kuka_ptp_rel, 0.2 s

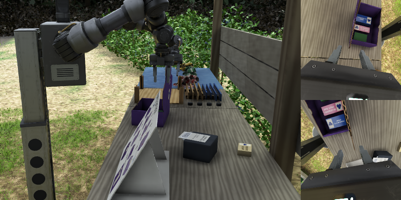R joints 122 21 -117 112 -66 22 -67, 484 -164 256, 0 0 -100, 91 -42 0, 50. L joints 108 15 -142 59 -24 67 -132, 643 165 219, -24 -50 -83, -90 43 -1, 55. Torso joints 787. Base. Camera 68 -1573 562, 24 93 -27, 97 -25 1

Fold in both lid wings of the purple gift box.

R: PTP_REL {A1 -3.54, A2 -0.10, A3 -0.95, A4 -0.29, A5 1.18, A6 -3.42, A7 -0.26}
R: GRIP(47.9)
L: PTP_REL {A1 -1.87, A2 -0.53, A3 1.10, A4 1.62, A5 0.15, A6 -3.07, A7 1.10}
L: GRIP(50.3)
